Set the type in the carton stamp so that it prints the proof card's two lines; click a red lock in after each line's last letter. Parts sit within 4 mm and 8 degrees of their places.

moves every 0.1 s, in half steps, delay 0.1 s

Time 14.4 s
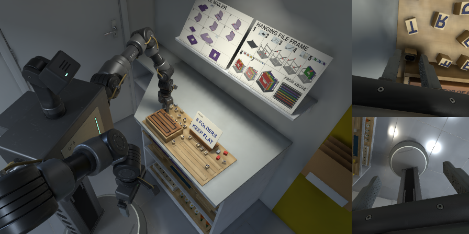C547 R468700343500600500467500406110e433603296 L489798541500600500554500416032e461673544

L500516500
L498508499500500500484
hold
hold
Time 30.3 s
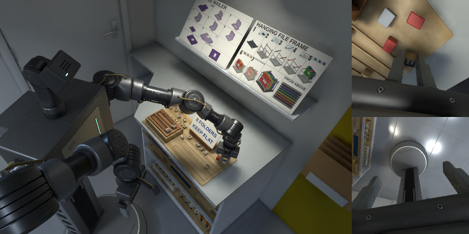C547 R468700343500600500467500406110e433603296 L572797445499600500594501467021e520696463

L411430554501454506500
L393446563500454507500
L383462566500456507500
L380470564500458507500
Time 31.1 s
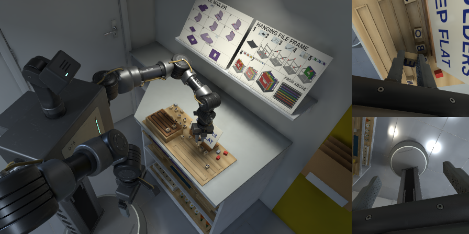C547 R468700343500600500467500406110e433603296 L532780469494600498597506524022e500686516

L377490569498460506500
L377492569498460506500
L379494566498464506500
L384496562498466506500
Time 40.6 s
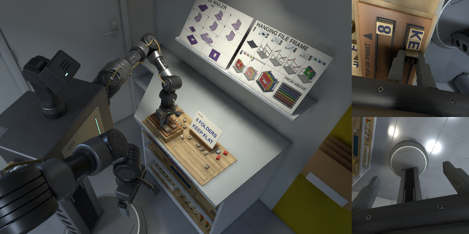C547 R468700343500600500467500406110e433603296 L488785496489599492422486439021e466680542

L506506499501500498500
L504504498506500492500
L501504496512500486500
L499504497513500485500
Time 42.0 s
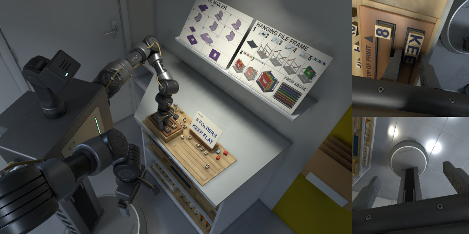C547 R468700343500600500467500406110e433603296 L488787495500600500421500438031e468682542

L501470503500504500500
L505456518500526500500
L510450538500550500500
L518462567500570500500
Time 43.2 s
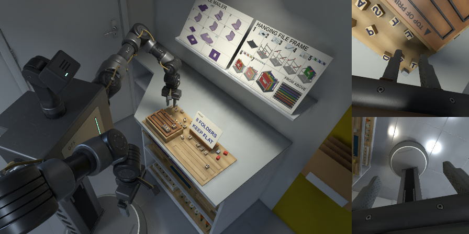C547 R468700343500600500467500406110e433603296 L500779537499600500412500548031e455670546

L526546597501564498500
L520556574501546498500
L513556549501524498500
L506544523
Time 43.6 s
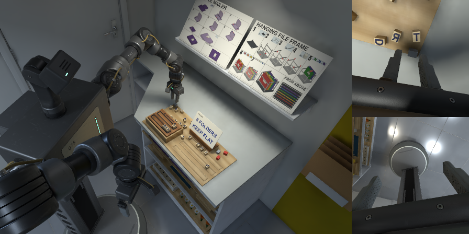C547 R468700343500600500467500406110e433603296 L505789554500600499436500576031e461677544

L502526508
hold
L499502497500502500500
hold
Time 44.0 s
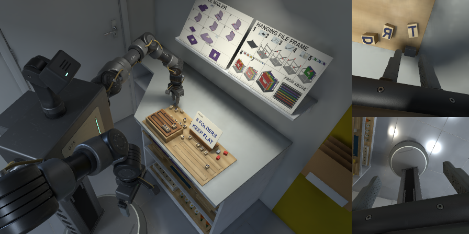C547 R468700343500600500467500406110e433603296 L505794556500600500437500578031e463679544

hold
L500500500
L500512500500496500500
L500534500502494501500
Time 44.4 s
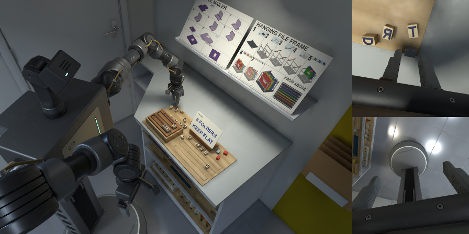C547 R468700343500600500467500406110e433603296 L505794556500600500437500578031e463679544

L498544499502494501500
L500532500500496500500
L499514502
L500504500
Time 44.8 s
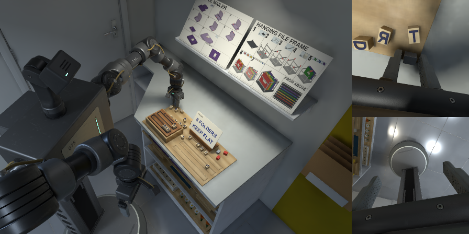C547 R468700343500600500467500406110e433603296 L505801557500600500435500576031e466684542

L498502499500500500486
hold
hold
hold
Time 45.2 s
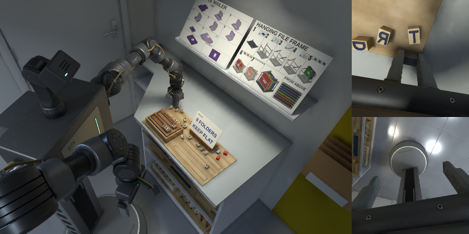C547 R468700343500600500467500406110e433603296 L505801556500600500435500576021e466684542

hold
hold
L498492499500504500495
L499478497500510500500
L499458483498528499500
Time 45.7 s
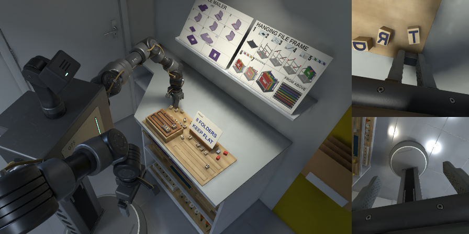C547 R468700343500600500467500406110e433603296 L505799556500600500437500578021e465683543

L496438459497552498500
L491430434495572497500
Re500500500 L492438415492582497500e465462513
L493452403491586499500
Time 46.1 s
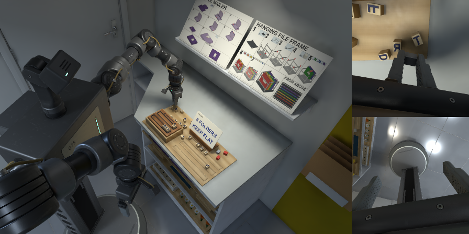C547 R468700343500600500467500406110e433602296 L504787545501600497475503597021e459674545

L491466398493586500500
L490474397493584503500
L490480392493582503500
L489484391493580503500
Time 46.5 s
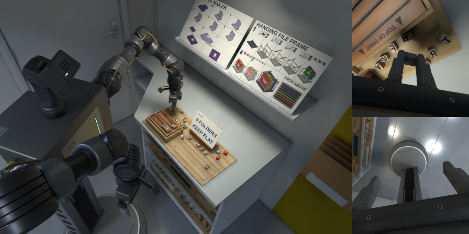C547 R468700343500600500467500406110e433603296 L502781524497600493533508594021e459673545

L489490394493578503500
L489494401492572504500
L492498418495556504500
L496500442498536503500
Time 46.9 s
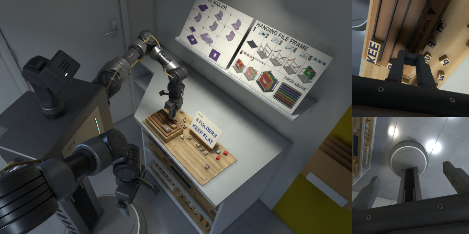C547 R468700343500600500467500406110e433602296 L499780505491599492573512567021e465678543

L497502464499518502500
L498502482
hold
hold
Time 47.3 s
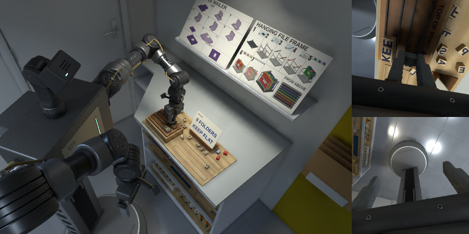C547 R468700343500600500467500406110e433602296 L499780500490599492578513561021e468681542

hold
L500516500
L500530500
L501530498
L503516499
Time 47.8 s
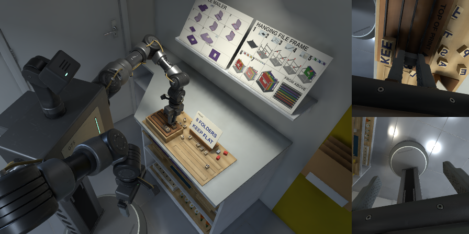C547 R468700343500600500467500406110e433603296 L499784500490599492578513561021e469682541

L504508501
L504504501501500498500
L504504498506500492500
L502504497512500486500
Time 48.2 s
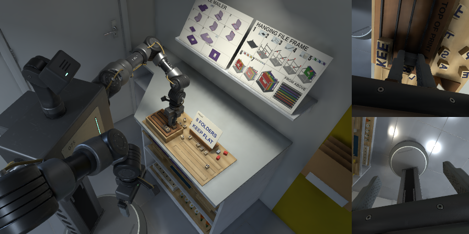C547 R468700343500600500467500406110e433602296 L500786500490599492578513561021e470683541

L502506497513500485500
L501506498511500488500
hold
hold
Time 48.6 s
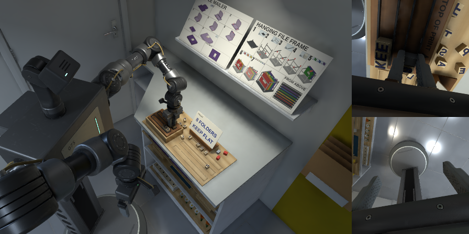C547 R468700343500600500467500406110e433603296 L500787500500600500579500562021e470684541

L500500500
hold
hold
L500500500500500500510
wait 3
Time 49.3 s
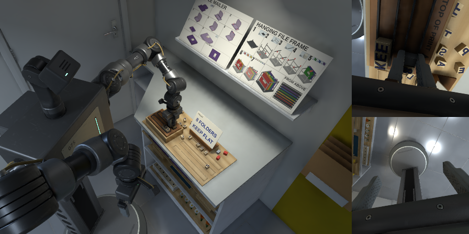C547 R468700343500600500467500406110e433603296 L500787500500600500579500562031e470684541

hold
hold
L500490500500498500500
L500476500
L501454510500478500500
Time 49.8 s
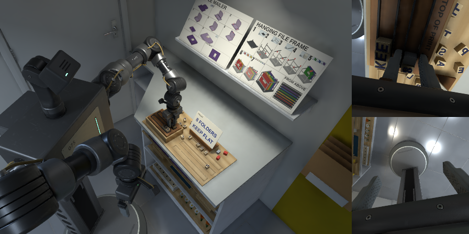C547 R468700343500600500467500406110e433602296 L500785500500600500578500563031e469683541

L498436528500444500500
L499438548500414500500
L499456562500400500500
L499484574500396500500
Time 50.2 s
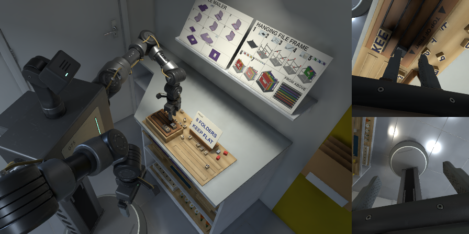C547 R468700343500600500467500406110e433603296 L500774508500600500539500592031e462675544

L500506579500394500500e464480514
L500534579500398500500
L503560572500408500500
L500580558502432501500
